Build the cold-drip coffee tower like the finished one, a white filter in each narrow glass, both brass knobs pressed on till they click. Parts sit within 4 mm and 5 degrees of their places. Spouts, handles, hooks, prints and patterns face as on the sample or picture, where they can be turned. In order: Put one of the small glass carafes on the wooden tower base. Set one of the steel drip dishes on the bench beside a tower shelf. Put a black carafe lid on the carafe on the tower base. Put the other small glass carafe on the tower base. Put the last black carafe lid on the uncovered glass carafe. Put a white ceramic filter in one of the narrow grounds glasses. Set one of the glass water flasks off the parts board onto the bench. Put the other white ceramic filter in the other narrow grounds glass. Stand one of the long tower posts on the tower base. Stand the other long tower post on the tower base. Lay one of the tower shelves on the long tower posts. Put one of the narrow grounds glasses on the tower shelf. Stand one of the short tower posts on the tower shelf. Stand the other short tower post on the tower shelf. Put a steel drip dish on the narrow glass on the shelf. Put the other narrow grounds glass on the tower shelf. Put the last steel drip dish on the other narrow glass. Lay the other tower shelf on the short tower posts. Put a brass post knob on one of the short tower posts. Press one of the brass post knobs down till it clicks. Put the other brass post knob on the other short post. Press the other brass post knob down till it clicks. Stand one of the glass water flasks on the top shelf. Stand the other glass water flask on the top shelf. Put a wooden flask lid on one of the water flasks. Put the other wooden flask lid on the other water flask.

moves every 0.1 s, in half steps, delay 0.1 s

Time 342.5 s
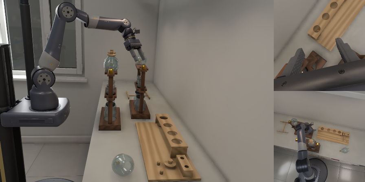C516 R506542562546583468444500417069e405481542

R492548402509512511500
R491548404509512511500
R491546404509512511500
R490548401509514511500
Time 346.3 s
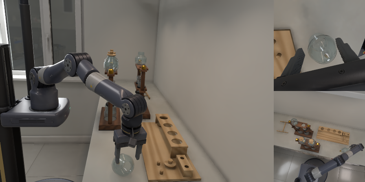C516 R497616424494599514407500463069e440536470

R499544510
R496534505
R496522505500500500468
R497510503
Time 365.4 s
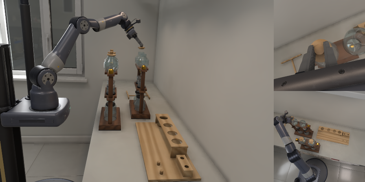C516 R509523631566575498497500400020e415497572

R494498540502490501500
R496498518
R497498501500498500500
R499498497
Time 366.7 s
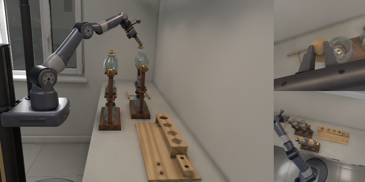C516 R508523644564576506509500400020e418503578

R500502468
R502502450
R503506444
R502512450
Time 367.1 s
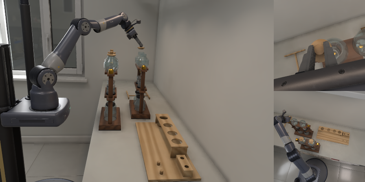C516 R508524636564576506509500400020e416497573

R502516465
R500516481
R498514493
R499512497
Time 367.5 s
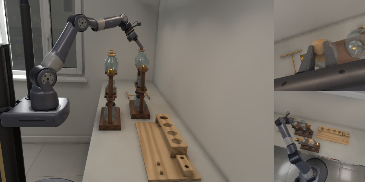C516 R509528630564576506509500400020e413492567

R499512497
R497512497
R497508497
R499508497
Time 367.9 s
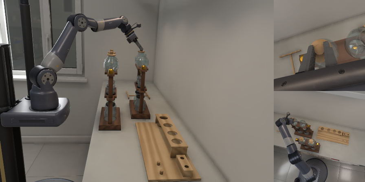C516 R509530630565576506509500400020e413492566

hold
hold
R499508497499500502516
hold
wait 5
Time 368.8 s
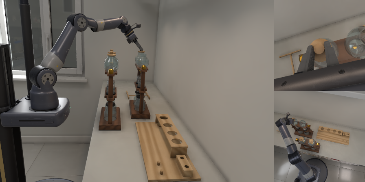C516 R509531630565576505509500400028e413492566

hold
R494496498
R484484497
R468468495
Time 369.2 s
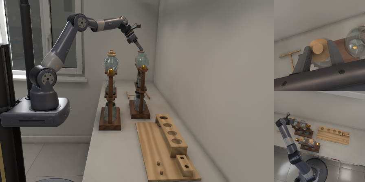C516 R509531630564576505509500400036e413492566

R451456494
R436460490
R423478490
R425492489500500500496
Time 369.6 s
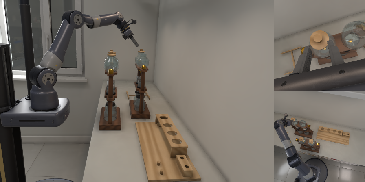C516 R499524630564576506509500400036e406487563

R446496492
R468498493
hold
R497500497
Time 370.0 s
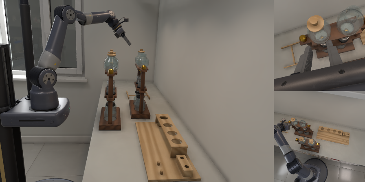C516 R487523628565576506509500400032e399483558

hold
hold
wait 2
B500498500
B500492500
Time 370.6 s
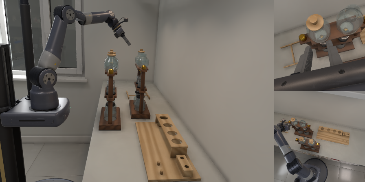C516 R487523628564576505509500400032e398483558

B500482500
B500472500
B500463500
B500456500
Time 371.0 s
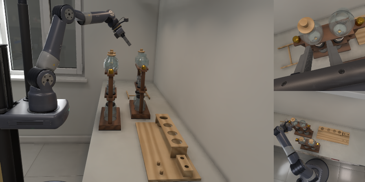C516 R488523619564576505509500400032e399483550

B500449500
B500443499
B500437499
B499435500
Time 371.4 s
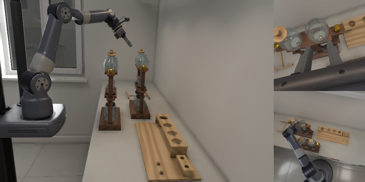C516 R491523596564576505508500400032e402483529

B499432500
B500432500
B500431500
B500433500
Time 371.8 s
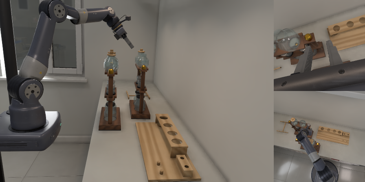C516 R494523566564576505508500400032e405483500

B500437499
B500441499
B500446500
B500452500
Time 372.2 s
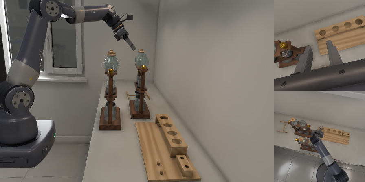C516 R497523539564576505508500400032e408483472

B500460500
B500468500
B500479500
B500488500
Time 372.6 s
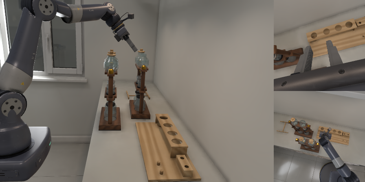C516 R499523523564576505508500400032e410483454

hold
hold
hold
hold
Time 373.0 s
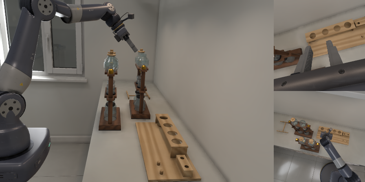C516 R499523522564576505508500400032e411483451

hold
R506512500501498498500
R515530505500498494500
R526554509501496490500
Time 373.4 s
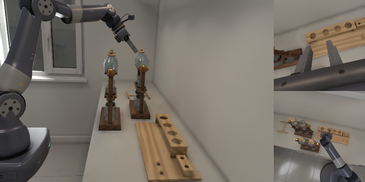C516 R500525522565576506509500400032e411483451

R533574514503492486500
R540588514503488484500
R540596514504486482500
R538600513504486482500
